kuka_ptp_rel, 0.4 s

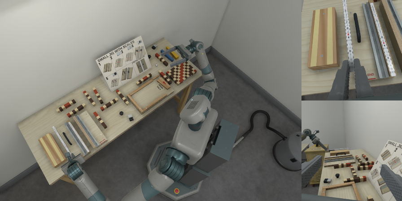R joints -10 46 59 118 -53 82 -27, 403 -456 304, 60 80 -7, 78 -60 -19, 128. L joints 33 50 -11 106 -118 83 -1, 678 411 108, 58 -26 -77, -41 -91 -1, 11. Torso joints 698. Base. Camera 106 477 1472, 19 -43 -88, -90 -44 2

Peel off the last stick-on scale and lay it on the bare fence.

L: PTP_REL {A1 -2.12, A2 -3.17, A3 -3.99, A4 12.50, A5 -6.06, A6 3.67, A7 11.67}
L: GRIP(0.0)
